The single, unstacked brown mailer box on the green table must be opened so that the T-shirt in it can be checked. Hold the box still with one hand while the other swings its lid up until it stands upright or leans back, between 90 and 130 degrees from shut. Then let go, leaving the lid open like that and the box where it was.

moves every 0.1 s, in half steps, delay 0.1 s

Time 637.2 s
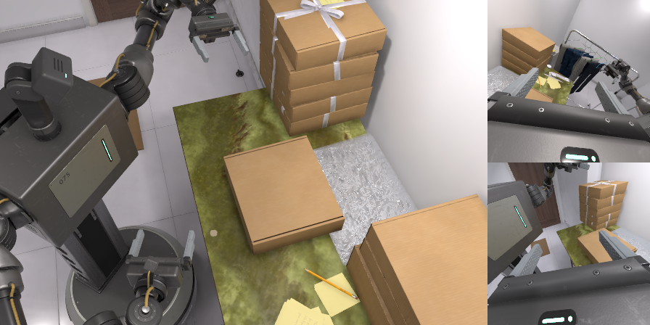C556 R451753374510522597599489492110e387768289 L485727488542519411415474454110e423762580

hold
R500494500 L500494500
R500480500e500482500 L500482500e500482500
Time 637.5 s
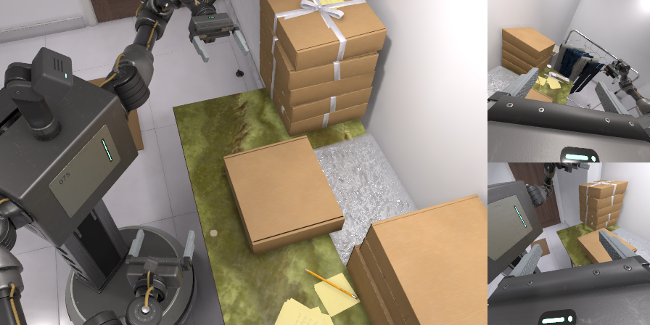C556 R451753374510522597599489492110e387768289 L485727488542519411415474454110e423762580

R500462500e500464500 L500464500e502464500
R500448500e502450500 L498446500e504450499
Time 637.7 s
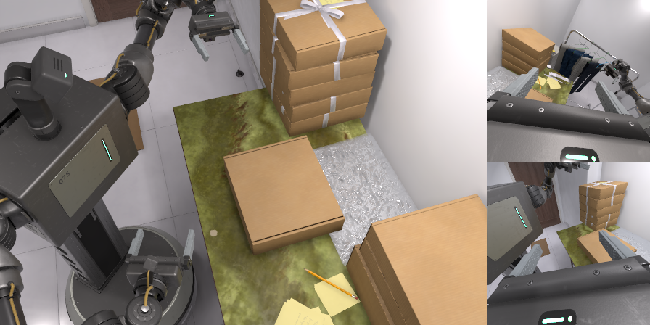C556 R451750374510522597599489492110e388765289 L486724488542519411415474454110e424759580

R498446500e502450500 L498444500e504448499
R498448500e500450500 L498446500e502450500
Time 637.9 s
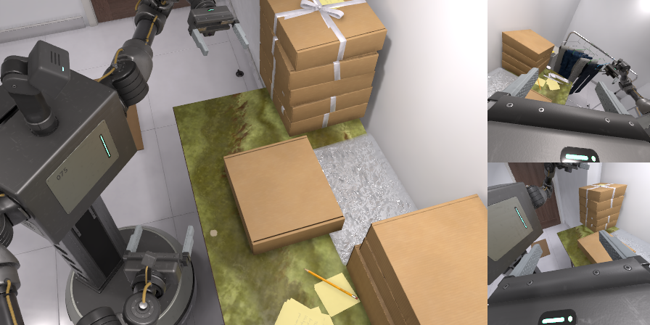C556 R451744374510522597599489492110e388760289 L485718488542519411415474454110e424754580

R500454500e500454500 L500454500e500454500
R500458500e498456500 L500458500e498456500
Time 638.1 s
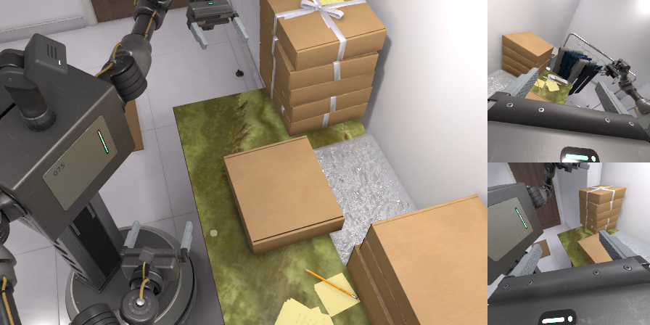C556 R451740374510522597599489492110e388755289 L485713488542519411415474454110e424749580

R500470500e498464500 L500470500e492464500
R500484500 L500484500
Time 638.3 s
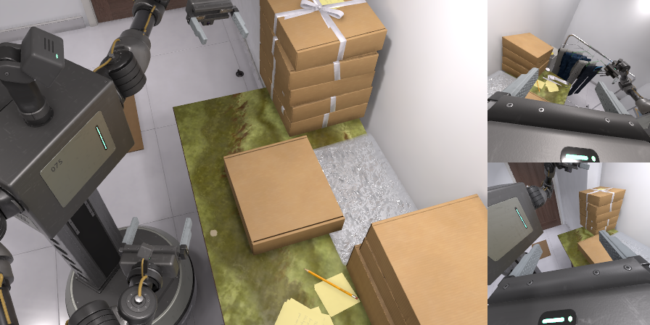C556 R451736374510522597599489492110e388751289 L485710488542519411415474454110e424745580

hold
hold
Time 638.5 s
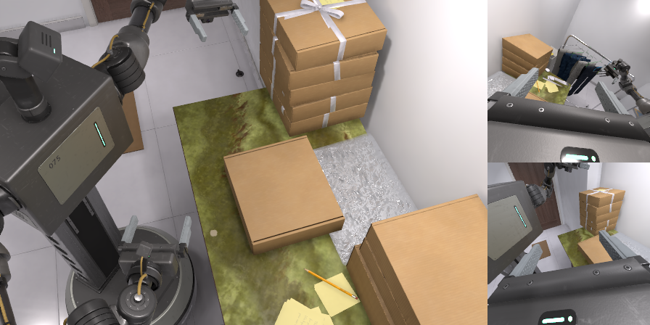C556 R451736374510522597599489492110e387751289 L485710488542519411415474454110e423744580

hold
hold
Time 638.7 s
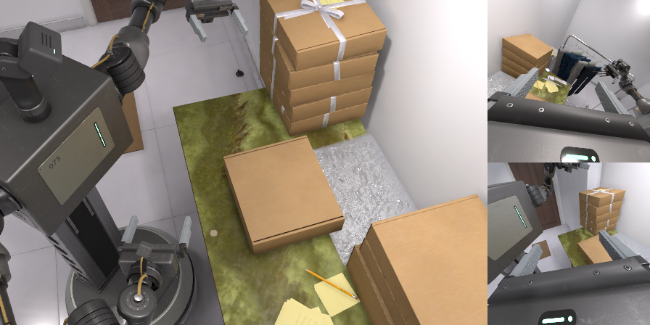C556 R451736374510522597599489492110e388751289 L485710488542519411415474454110e423745580

R509514504500504502500 L501520502502502500491
R520530509497510505500 L504546507506502499475
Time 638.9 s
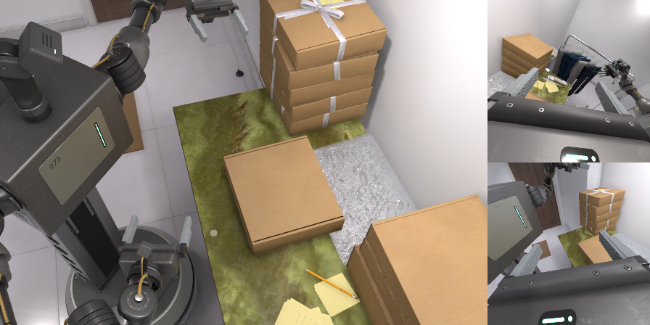C556 R452736374511522597599489491110e388751289 L486710488542519411415474454106e423745580

R536554515494516509500 L511580513508504500500
R545566519493520511500 L518600519512504501477
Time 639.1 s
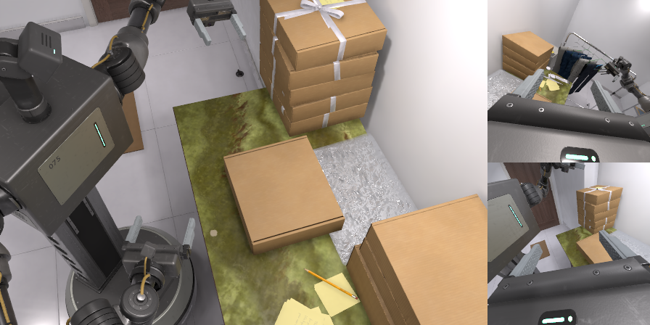C556 R455741375515524596599492487110e388753290 L486717489541522411414476455085e420747580

R553578521493524513500 L525614525512504501500
R555580521493524513500 L528614527515504499481e472520497
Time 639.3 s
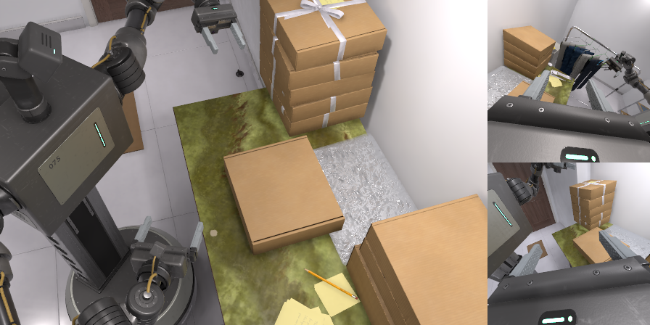C556 R460748377521527594598496480110e390756291 L489728491539525412414477455069e415749580

R553580521491524512500 L526612529515504499500
R553580521491524512500 L526614529515504499481
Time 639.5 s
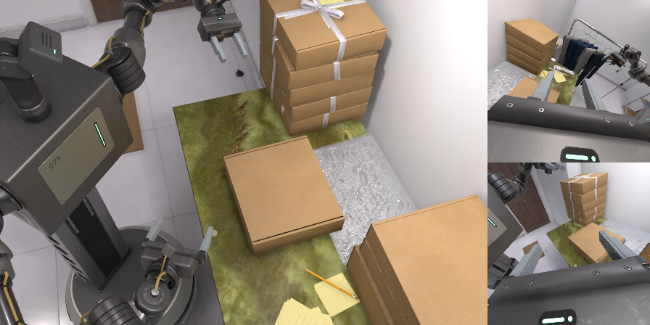C556 R465756379527530592596499472110e391759293 L491739494538529412413480456052e413751580

R553580521493524513500 L524614528514504501500
R553578519493524513500 L522614528514504501480e496504499
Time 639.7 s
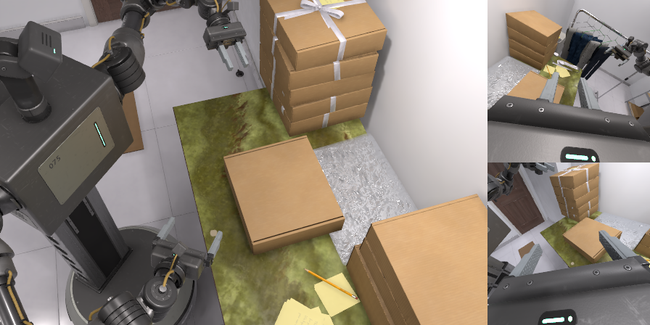C556 R470764381532534588594502465110e394762295 L494750497537533413412482456036e411751580

R551578518493524513500 L518614527514504501500
R551578518491524512500 L516616527515504499479
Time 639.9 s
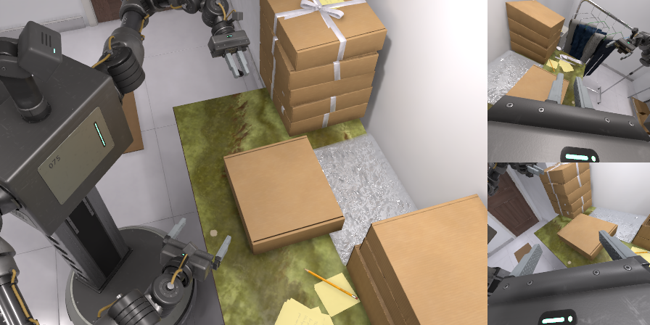C556 R475771383537537585590505458110e396764297 L496761499535536414411483457018e411752580

R551580520491524512500 L510618527515506499500
R549576520491524512500 L505610524515506499500
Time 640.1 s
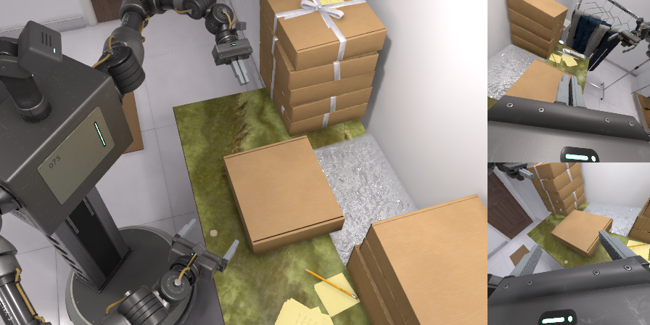C556 R480779385542541581587508451110e398767300 L497772502534540415411486458000e411751580

R532548512 L501572515e505480503
R513520505497508503500 L501532506506500501500e504452507
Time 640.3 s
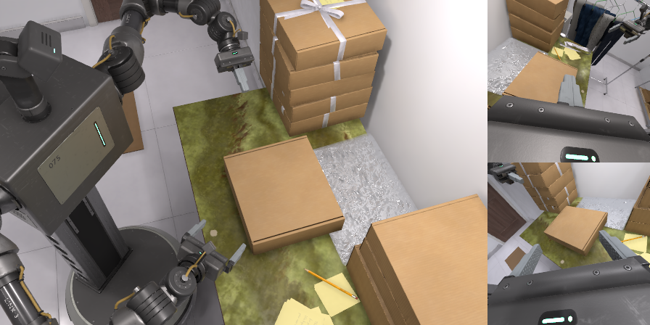C556 R484785387546545577583510445110e400770303 L497781504532543416410487459000e412750580

R500502498500502500500 Le502434507
Le503428503
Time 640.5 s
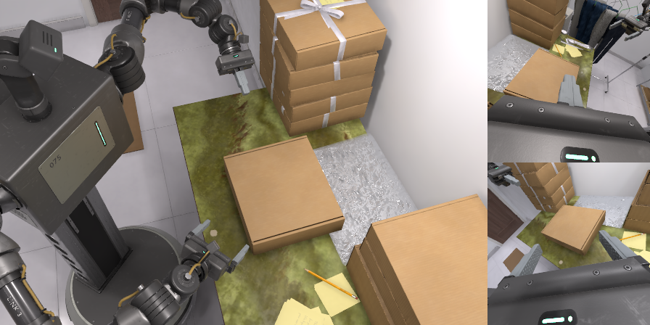C556 R484785387546545576583510444110e401770303 L497782504532544416410487458000e412744581

Le508432502
L500500500e510432502
